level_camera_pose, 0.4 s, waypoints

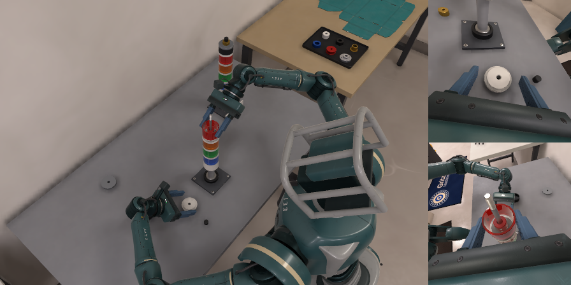R -10 937 778, -52 58 -63, -77 0 64, 55. L -98 1205 653, 71 57 41, 51 0 -86, 80. Base. Camera 1239, 0 79 61, 100 0 0
R498734445448558437423500564055 L475801413571557541551500414080 B500500500

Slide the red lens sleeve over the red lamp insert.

R498737445448558437423500564049 L478806415571557541550500414080
